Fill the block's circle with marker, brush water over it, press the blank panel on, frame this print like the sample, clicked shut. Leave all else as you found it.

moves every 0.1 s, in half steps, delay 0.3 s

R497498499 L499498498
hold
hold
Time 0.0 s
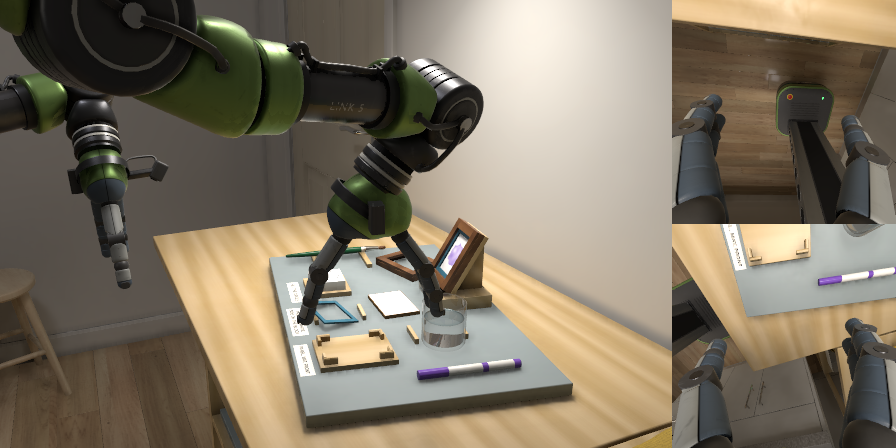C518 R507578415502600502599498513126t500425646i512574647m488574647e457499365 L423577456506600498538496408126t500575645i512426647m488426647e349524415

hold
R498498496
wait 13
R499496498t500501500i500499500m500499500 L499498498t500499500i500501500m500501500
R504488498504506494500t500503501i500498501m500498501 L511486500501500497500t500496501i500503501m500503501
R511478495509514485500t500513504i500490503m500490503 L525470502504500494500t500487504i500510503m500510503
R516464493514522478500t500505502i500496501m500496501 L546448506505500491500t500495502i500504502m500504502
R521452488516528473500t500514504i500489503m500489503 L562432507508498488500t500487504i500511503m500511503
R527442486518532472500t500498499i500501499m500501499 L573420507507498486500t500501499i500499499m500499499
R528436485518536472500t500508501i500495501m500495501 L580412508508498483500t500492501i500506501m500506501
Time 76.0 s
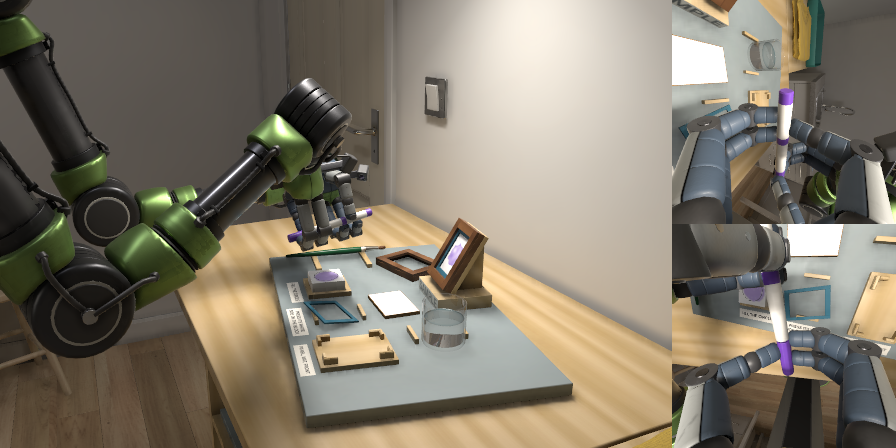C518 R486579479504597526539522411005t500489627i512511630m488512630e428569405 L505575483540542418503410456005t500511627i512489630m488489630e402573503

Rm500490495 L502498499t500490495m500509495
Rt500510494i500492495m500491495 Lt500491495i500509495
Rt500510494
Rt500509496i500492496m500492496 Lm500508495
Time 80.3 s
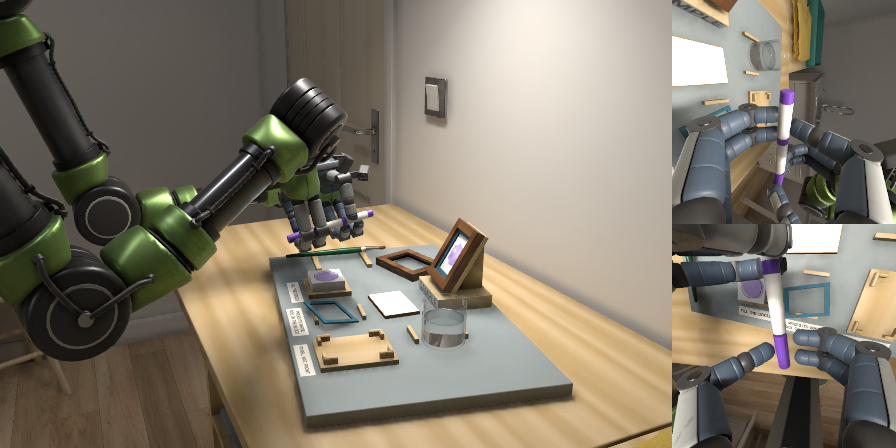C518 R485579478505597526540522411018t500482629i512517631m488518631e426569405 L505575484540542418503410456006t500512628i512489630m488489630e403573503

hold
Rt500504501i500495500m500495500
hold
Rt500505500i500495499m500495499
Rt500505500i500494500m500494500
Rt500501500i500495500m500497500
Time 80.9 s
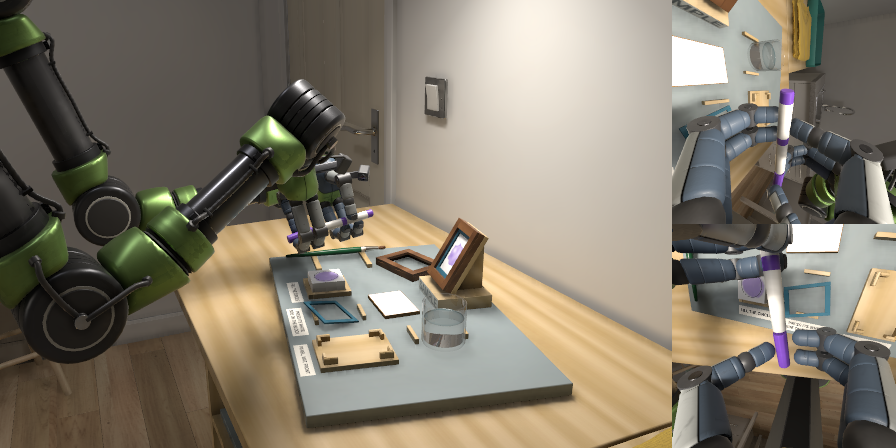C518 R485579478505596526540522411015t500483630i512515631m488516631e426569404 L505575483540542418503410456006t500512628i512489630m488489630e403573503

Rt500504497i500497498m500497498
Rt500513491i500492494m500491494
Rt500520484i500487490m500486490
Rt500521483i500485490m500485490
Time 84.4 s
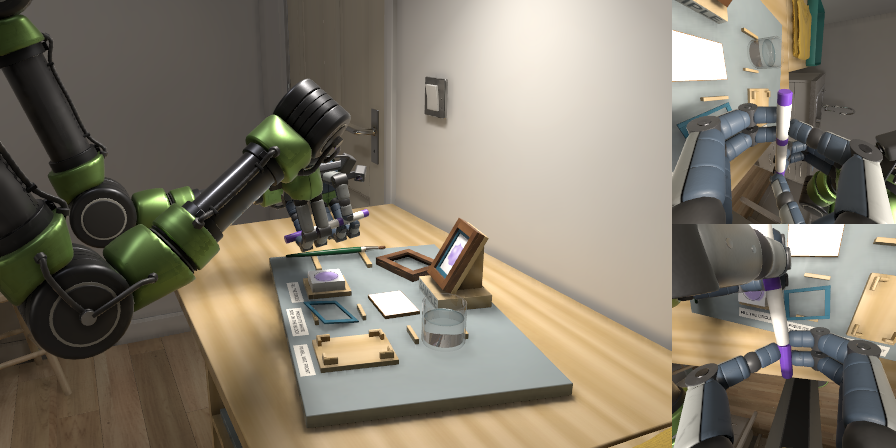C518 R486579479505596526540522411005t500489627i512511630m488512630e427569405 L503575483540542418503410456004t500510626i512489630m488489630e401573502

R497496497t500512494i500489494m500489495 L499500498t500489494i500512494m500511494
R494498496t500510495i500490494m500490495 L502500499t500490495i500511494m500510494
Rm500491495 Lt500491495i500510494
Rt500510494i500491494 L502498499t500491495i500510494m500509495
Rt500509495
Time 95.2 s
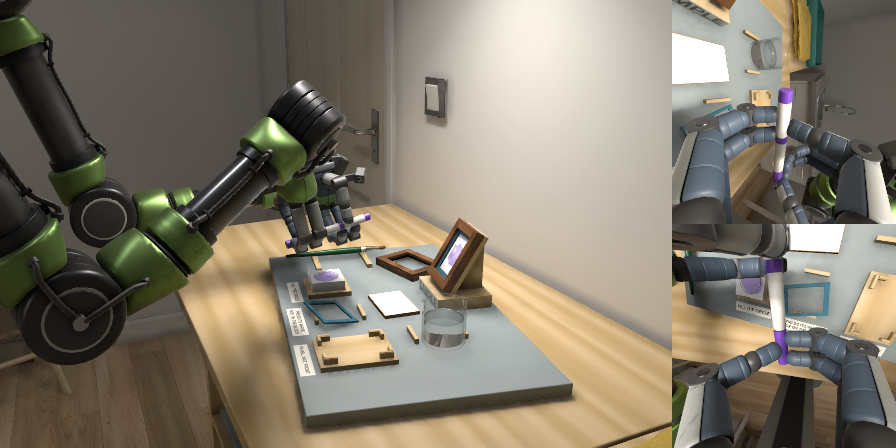C518 R484580477505596526545521413003t500489628i512509630m488509630e426570404 L504576483541542419501411455005t500510626i512488630m488488630e401573502

Rt500519484i500485490m500484490 L483504490t500482487i500517490m500517490
hold
hold
R510494502
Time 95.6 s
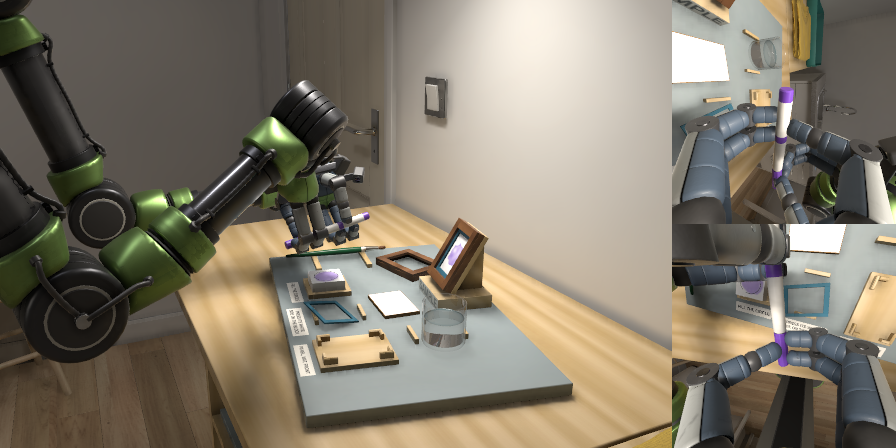C518 R485580478505596526545521413003t500489628i512509630m488509630e426569404 L503576483541541419501411455005t500510626i512488630m488487630e400573502

hold
hold
hold
hold
hold
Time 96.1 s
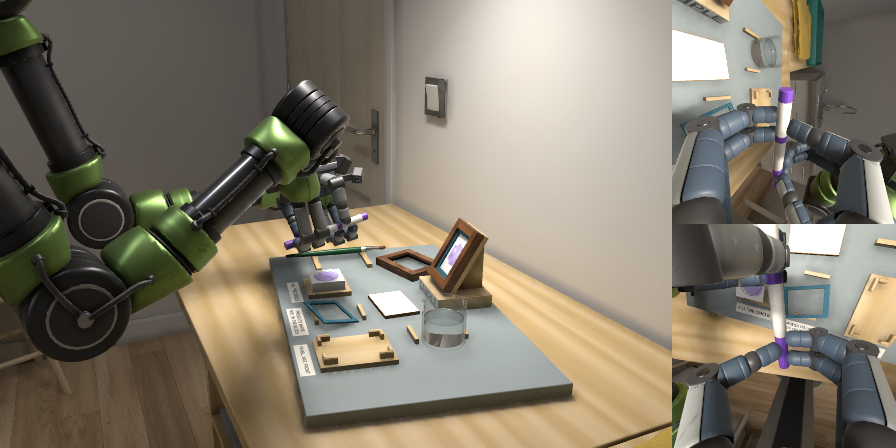C518 R485580478505596526545521413003t500489628i512510630m488510630e427569404 L503576483541542419501411455005t500510626i512488630m488487630e400573502

R507494501 L492502493
R502494499 L495502494
R499496498 L498500496
R496496495 L501500497
L502498499
R497498497
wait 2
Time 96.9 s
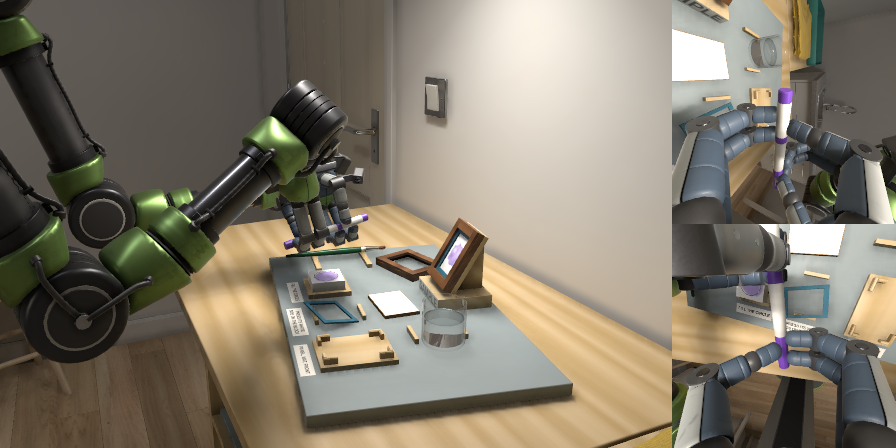C518 R485580478506596526545521413003t500489628i512510630m488510630e426569404 L503576483540542418501411455005t500510626i512488630m488488630e401573502

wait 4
Rt500510493i500492495m500491495
Rt500499500i500499500m500499500
Rt500498500i500501500m500501500
Rt500497500i500503500m500503500
Rt500496500i500505500m500505500
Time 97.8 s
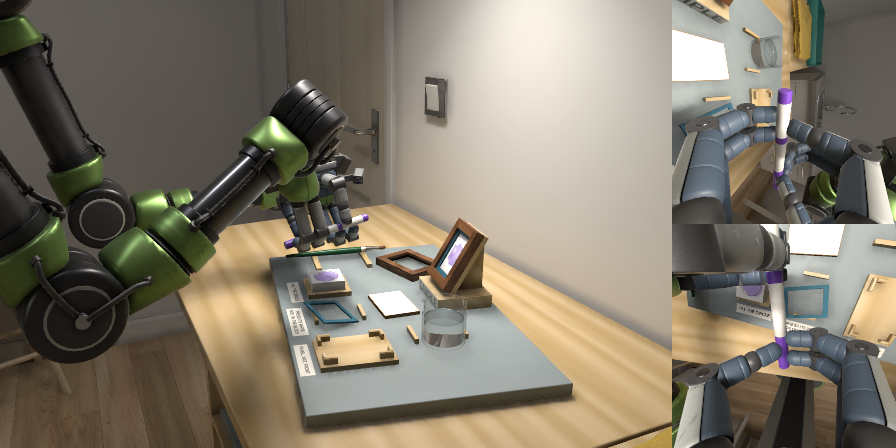C518 R485579477506596526545521413003t500489628i512510630m488510631e426569404 L503576483540542419501411455005t500510626i512488630m488488630e401573502

Rt500494501i500507500m500507500
hold
Rt500497501
hold
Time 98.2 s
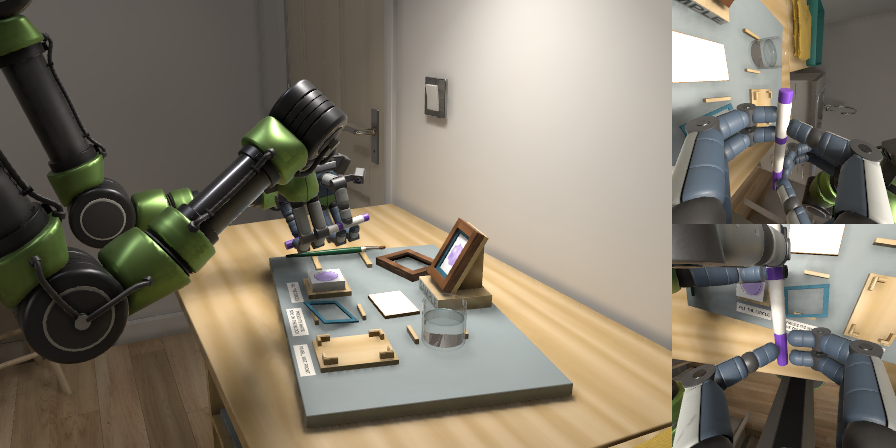C518 R485579477506596526545521413010t500486628i512513630m488513631e426569404 L503576483540542419501411455005t500510626i512488630m488488630e401573502

Rt500499501m500501500
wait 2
R493508499502504499500
R489514500503508497500
R487514501503508497500
R491508500
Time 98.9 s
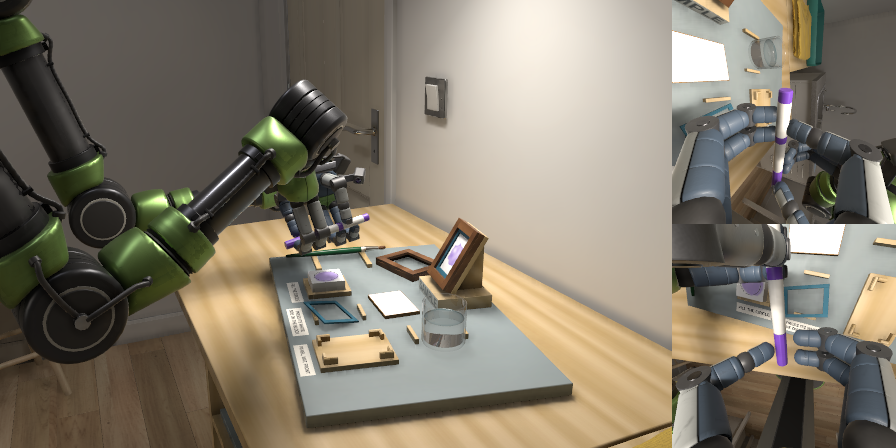C518 R485579477506596526545521413019t500482629i512517630m488517631e426569404 L503576483540542419501411455005t500510626i512488630m488488630e401573502

hold
hold
hold
Rt500504500i500496500m500496500
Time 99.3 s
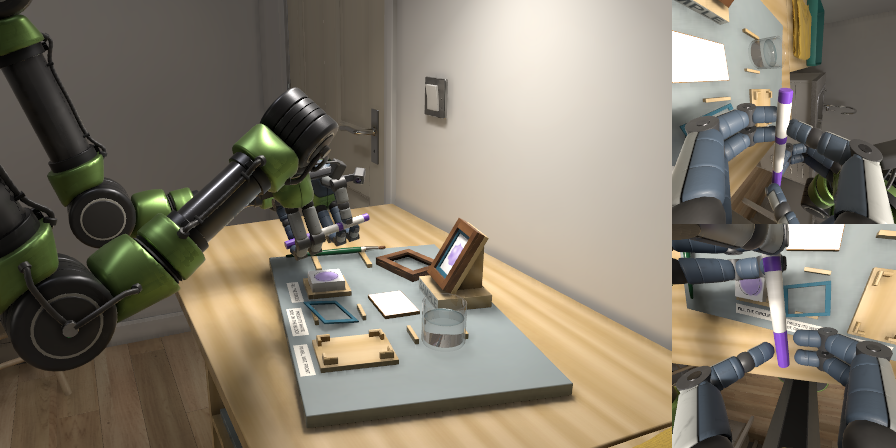C518 R483581478508596527542522412019t500482629i512517630m488517631e423571403 L503576483540542419501411455005t500510626i512488630m488488630e401573502

Rt500505500i500495500m500495500
Rt500505500m500495500
Rt500505500i500495500m500495500
Rt500500499i500495500m500498500
Rt500504497i500497498m500497498
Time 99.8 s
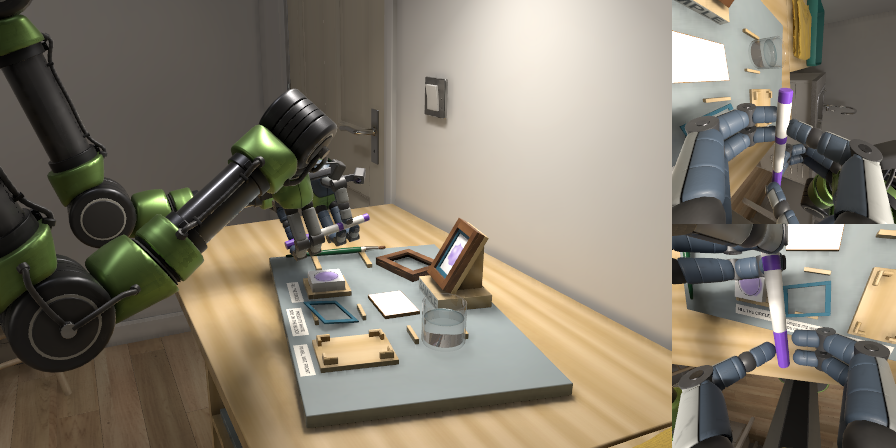C518 R483582478508596527542522412014t500484630i512515631m488515631e423571402 L503576483540542419501411455005t500510626i512488630m488488630e401573502

Rt500513491i500492494m500491494
Rt500520485i500487491m500485491
Rt500521484i500485490m500484490
Ri500484491
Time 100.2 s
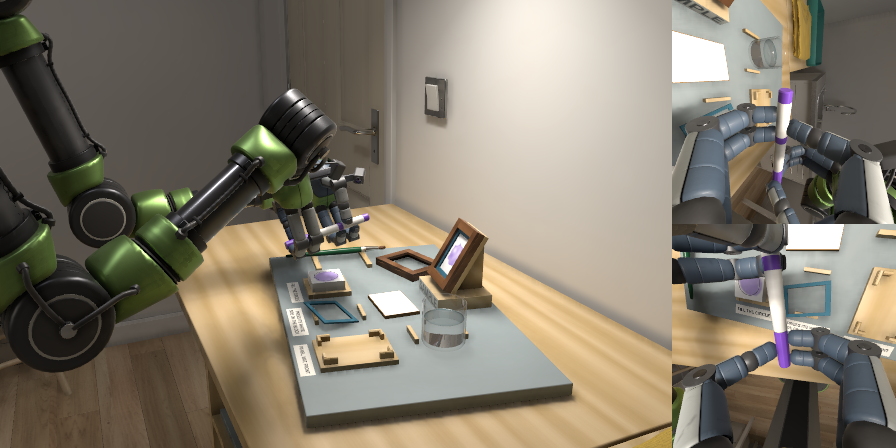C518 R483582478508596527542522412009t500486629i512512631m488512631e423571402 L503576483540542419501411455005t500510626i512488630m488488630e401573502

Rt500518487m500484491
hold
hold
hold
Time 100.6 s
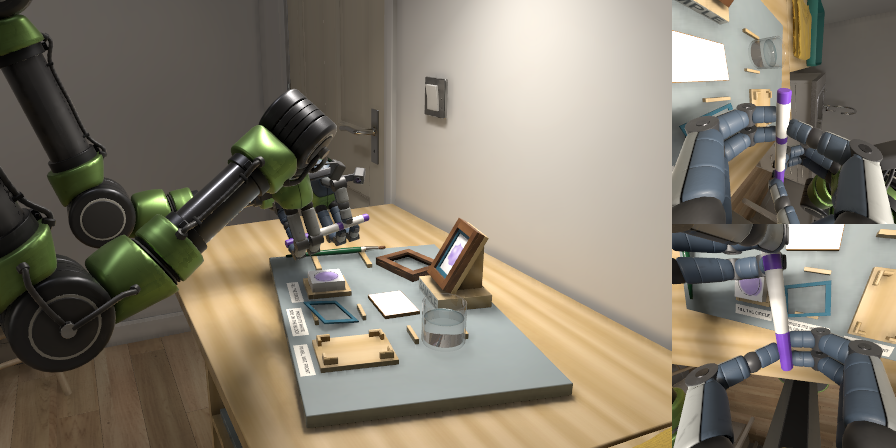C518 R483582478508596527542522412005t500490627i512511629m488512629e423571402 L503576483540542419501411455005t500510626i512487630m488488630e401573502

hold
R499496498
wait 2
Rt500509495i500491496m500491496
Rt500499500i500499500m500499500
Rt500499500i500501500m500501500
Rt500498499i500503499m500503499
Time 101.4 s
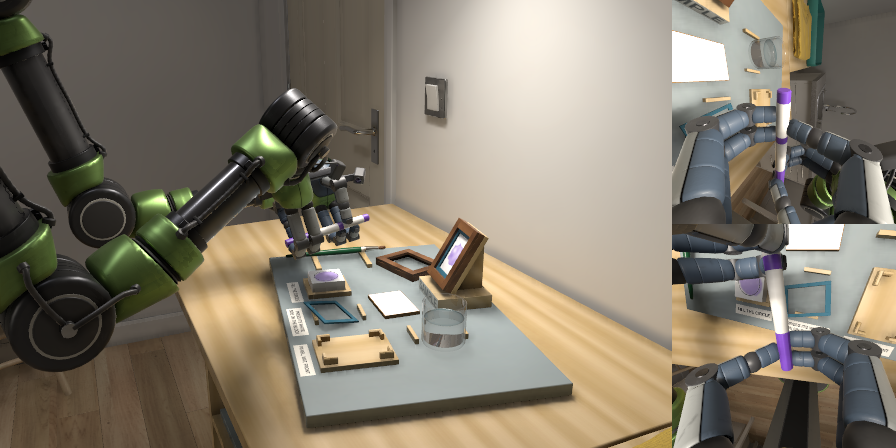C518 R483582478508596527542522412005t500489627i512511630m488512630e423571402 L503576483540542419501411455005t500510626i512487630m488488630e401573502

Rt500498499i500504499m500504499
hold
Rm500502500
hold
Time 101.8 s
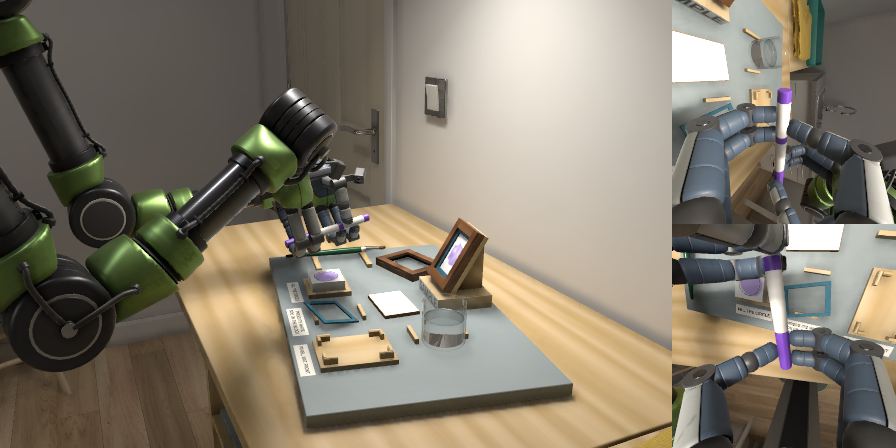C518 R484581478508596527542522412010t500486628i512513630m488514630e423571402 L503576483540542419501411455005t500510626i512487630m488488630e401573502

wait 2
R497498497500498500500
R498496495
hold
R498496496500498500500
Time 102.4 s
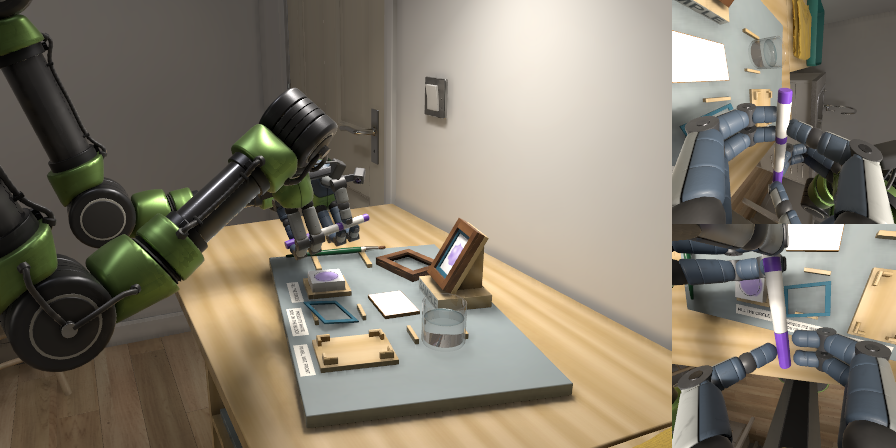C518 R484581478508596527542522412014t500485627i512516630m488516630e423571402 L503576483540542419501411455005t500510626i512488630m488488630e401573502

hold
hold
Li500518489
hold
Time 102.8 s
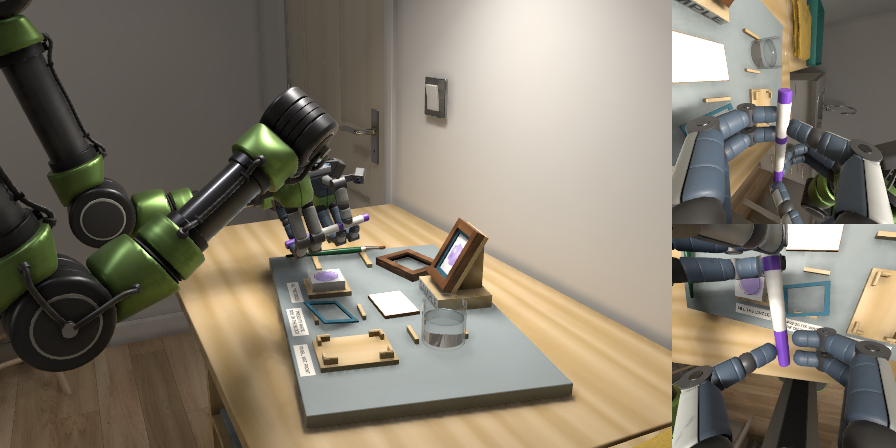C518 R483581477508596527543522412015t500485627i512516630m488516630e423571402 L503576483540542419501411455005t500510626i512488630m488488630e401573502

Rt500502502i500496501m500496501
hold
Rt500502502i500496501m500496501
Rt500504501i500495500m500495500
Rt500499500i500495500m500495500
Rt500503498i500497499m500497499
